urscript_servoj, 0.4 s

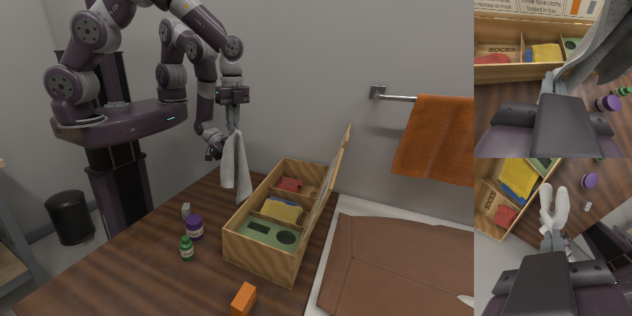R joints -35 37 -2 94 0 50 70, 430 68 331, 0 0 -100, -57 -82 0, 6. L joints -12 20 79 92 -1 -70 -1, 434 107 169, 84 -19 -51, -22 -97 -1, 7. Torso joints 842. Base. Camera 793 -530 532, -46 79 -41, 87 50 -1
servoj([-0.6081, 0.6493, -0.0264, 1.6375, 0.0001, 0.8773, 1.2138]) # right
rq_move(239) # right
servoj([-0.2105, 0.3495, 1.3802, 1.5982, -0.0107, -1.2243, -0.0109]) # left
rq_move(236) # left
set_torso([0.842])
set_base([0.000, 0.000, 0.0000])

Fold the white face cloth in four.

servoj([-0.6071, 0.6411, -0.0145, 1.6552, -0.0047, 0.8503, 1.0816]) # right
rq_move(244) # right
servoj([-0.1744, 0.3254, 1.3688, 1.6297, -0.0110, -1.1960, -0.0733]) # left
rq_move(245) # left
set_base([0.000, 0.000, -0.0003])
